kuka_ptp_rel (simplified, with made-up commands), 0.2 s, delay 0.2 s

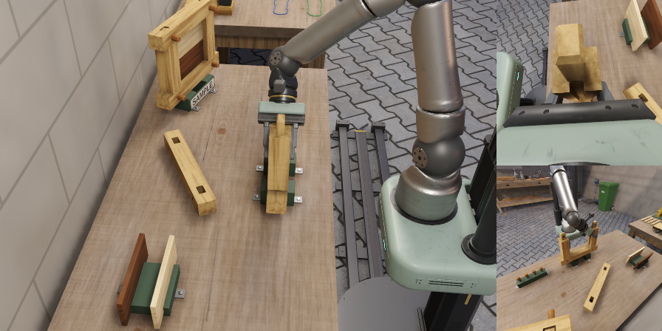R joints 60 16 45 123 36 65 -127, 410 18 203, -1 71 -71, 100 1 0, 50. Torso joints 412. Base. Camera 394 1011 1006, 7 -76 -65, -100 -9 0

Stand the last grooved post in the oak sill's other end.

GRIP(39.8)
